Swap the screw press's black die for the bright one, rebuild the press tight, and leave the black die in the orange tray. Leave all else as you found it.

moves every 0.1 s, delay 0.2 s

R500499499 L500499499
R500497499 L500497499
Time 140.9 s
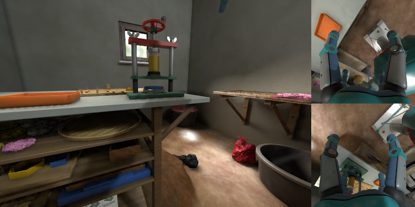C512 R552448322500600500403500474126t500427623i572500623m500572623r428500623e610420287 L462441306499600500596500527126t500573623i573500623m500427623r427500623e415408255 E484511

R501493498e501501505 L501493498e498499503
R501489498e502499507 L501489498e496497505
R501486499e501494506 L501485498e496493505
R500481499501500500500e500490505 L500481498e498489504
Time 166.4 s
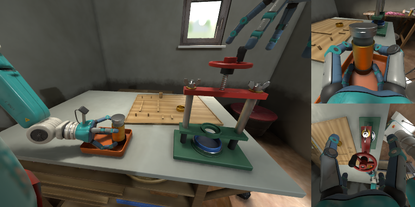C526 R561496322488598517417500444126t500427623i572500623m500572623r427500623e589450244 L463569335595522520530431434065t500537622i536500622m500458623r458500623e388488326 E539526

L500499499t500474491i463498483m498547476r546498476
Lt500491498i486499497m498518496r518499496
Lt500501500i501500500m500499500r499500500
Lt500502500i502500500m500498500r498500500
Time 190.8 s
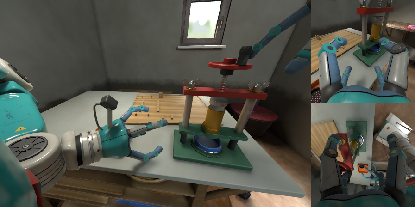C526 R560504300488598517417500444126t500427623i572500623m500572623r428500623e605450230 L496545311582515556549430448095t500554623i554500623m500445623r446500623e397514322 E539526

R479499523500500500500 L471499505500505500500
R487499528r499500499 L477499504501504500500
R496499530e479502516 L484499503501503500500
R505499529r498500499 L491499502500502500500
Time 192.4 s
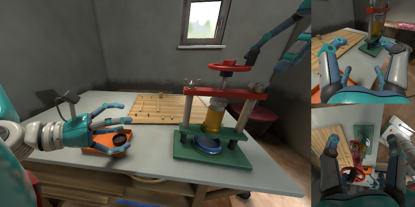C526 R568505308489598517417501444126t500427623i572500623m500572623r426500623e604452231 L478545314588515546542430442095t500554623i554500623m500445623r446500623e384491322 E539526

R472499486r501500500
R469499495e490494509
R469500505e483495516
R471500514
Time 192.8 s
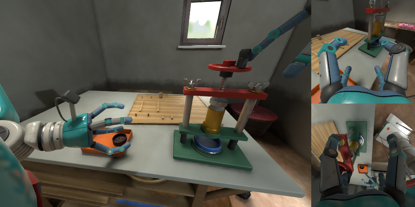C526 R558505300489598517417501444126t500427623i572500623m500572623r428500623e604450231 L478545314588515546542430442095t500554623i554500623m500445623r446500623e384491322 E539526

R478499522
R486499527
R496499530
R505499530r498500499
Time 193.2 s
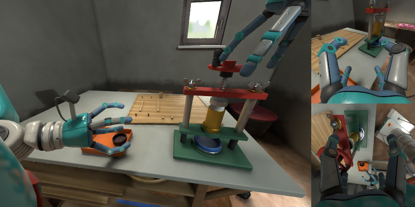C526 R548506307489598517417500444126t500427623i572500623m500572623r428500623e594451240 L478545314588515546542430442095t500554623i554500623m500445623r446500623e384491322 E539526

R514499526
R522499521
R527499513r499500500
R530499504e508500495
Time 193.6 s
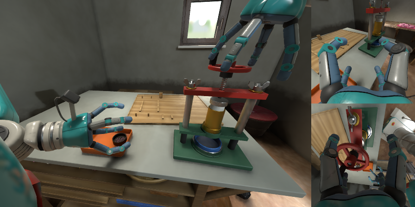C526 R550506318489598517417500444126t500427623i572500623m500572623r428500623e589454245 L478545314588515546542430442095t500554623i554500623m500445623r446500623e384491322 E539526

R531499494
R527499486
R520500478r501500500
R512499474
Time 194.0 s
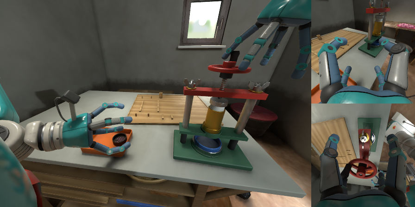C526 R563506321489598517417500444126t500427623i572500623m500572623r426500623e592455243 L478545314588515546542430442095t500554623i554500623m500445623r446500623e384491322 E539526

R506499481r503500501 L499498499
Rr505500502
Rr508500504
Rr510500505
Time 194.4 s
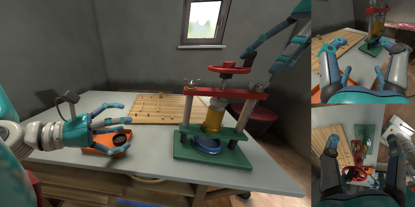C526 R569506312489598518417501444126t500427623i572500623m500572623r422500620e601454235 L478545314588515546542430442095t500554623i554500623m500445623r446500623e384491322 E539526

R500499499r511500505
R499496504r512500505
R496493507r513500505
R485490500502498500500r511500504
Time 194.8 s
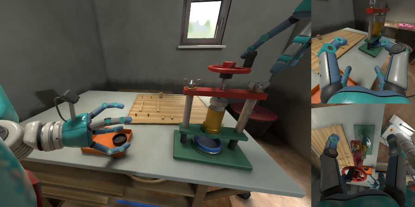C526 R569506313489598517417500444126t500427623i572500623m500572623r425500622e600454236 L478545314588515546542430442095t500554623i554500623m500445623r446500623e384491322 E539526

R473489490503497500500e500490497
R463489483504497499500r503500501e500486495
R457490480504497499500r496500499e497487498
R453494481504497500500r494500498e494490502
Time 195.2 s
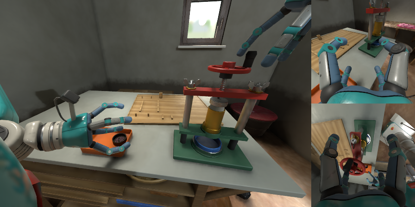C526 R561502311488597520419502442126t500427623i572500623m500572623r434500626e599452236 L478545314588515546542430442095t500554623i554500623m500445623r446500623e384491322 E539526

R452498484504497500500r494500498e489492507 L500499500
R452503488504497500500e484494511
R451508491503497500500
R452512498503497500500
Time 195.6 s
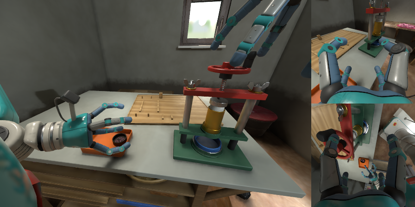C526 R538501304488596526422507438126t500427623i572500623m500572623r429500624e595446238 L478545314588515546542430442095t500554623i554500623m500445623r446500623e384491322 E539526

R455516505504497500500
R458521512504497499500
R462523517504497499500
R469521520504497500500
